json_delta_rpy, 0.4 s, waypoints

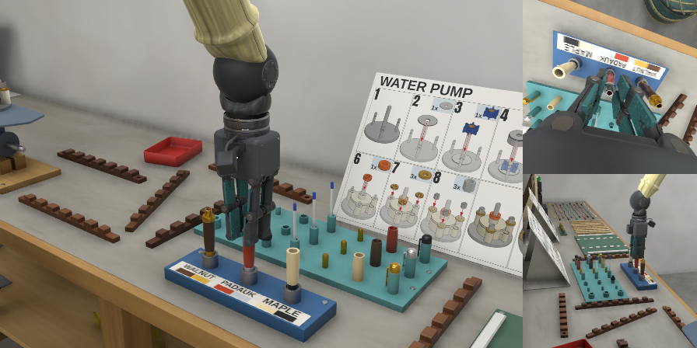R 703 -254 115, 0 0 -100, -17 98 0, 21. Base. Camera 185 -852 509, 63 69 -37, 74 -67 0

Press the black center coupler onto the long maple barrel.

{"arm": {"position": {"x": 0.1, "y": -0.7, "z": 6.2}, "rotation": {"roll": 0.1, "pitch": 0.1, "yaw": 0.0}}}
